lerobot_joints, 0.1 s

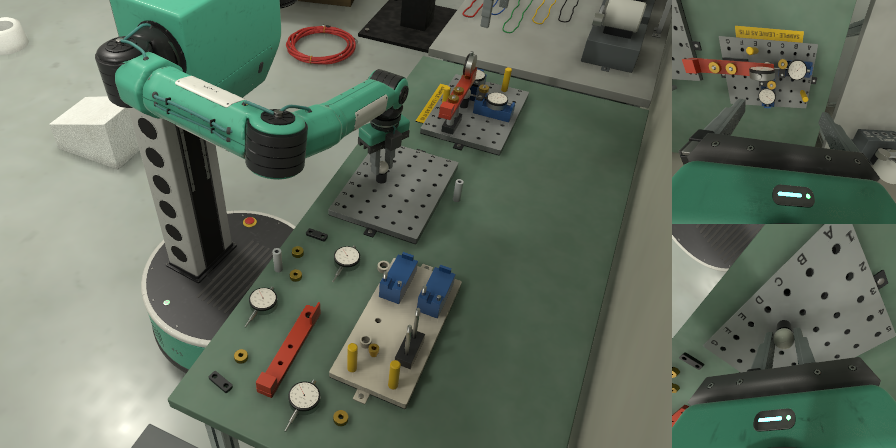R joints 93 10 -103 101 -89 77 -66, 489 63 63, 0 0 -100, 40 92 0, 28. L joints 106 71 -88 93 96 -106 23, 551 502 272, 0 0 -100, 0 100 0, 110. Torso joints 599. Base. Camera 1019 -974 1028, -38 60 -71, 85 53 0
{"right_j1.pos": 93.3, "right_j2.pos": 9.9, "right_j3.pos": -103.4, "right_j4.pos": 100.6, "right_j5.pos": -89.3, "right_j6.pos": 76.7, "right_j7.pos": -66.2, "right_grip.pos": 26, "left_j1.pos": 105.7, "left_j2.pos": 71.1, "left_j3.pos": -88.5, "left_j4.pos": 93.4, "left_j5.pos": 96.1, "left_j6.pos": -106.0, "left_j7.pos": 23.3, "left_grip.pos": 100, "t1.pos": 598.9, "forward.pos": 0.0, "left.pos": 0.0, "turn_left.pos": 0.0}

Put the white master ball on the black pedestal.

{"right_j1.pos": 93.2, "right_j2.pos": 9.8, "right_j3.pos": -103.4, "right_j4.pos": 100.5, "right_j5.pos": -89.3, "right_j6.pos": 76.7, "right_j7.pos": -66.3, "right_grip.pos": 39, "left_j1.pos": 105.7, "left_j2.pos": 71.1, "left_j3.pos": -88.5, "left_j4.pos": 93.4, "left_j5.pos": 96.1, "left_j6.pos": -105.9, "left_j7.pos": 23.3, "left_grip.pos": 100, "t1.pos": 598.9, "forward.pos": 0.2, "left.pos": 0.1, "turn_left.pos": 0.0}
